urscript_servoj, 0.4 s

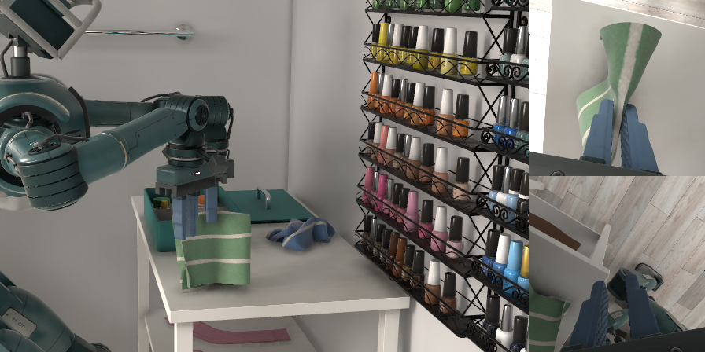R joints 91 84 -76 129 -80 102 -89, 318 -340 872, 0 0 -100, -71 -71 0, 18. L joints 89 -11 -80 75 86 -97 -95, 394 -153 848, 0 -5 -100, 1 100 -5, 9. Torso joints 235. Base. Camera 129 -1768 1273, 22 95 -20, 98 -22 2
servoj([1.5953, 1.4733, -1.3314, 2.2512, -1.3966, 1.7737, -1.5606]) # right
rq_move(213) # right
servoj([1.5492, -0.1891, -1.3938, 1.3099, 1.5090, -1.6900, -1.6627]) # left
rq_move(233) # left
set_torso([0.235])
set_base([0.000, 0.000, 0.0000])

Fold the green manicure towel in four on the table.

servoj([1.3960, 0.0720, -1.4307, 1.6042, 1.4121, -1.5409, -1.6456]) # left
rq_move(243) # left
set_base([0.000, 0.000, -0.0001])
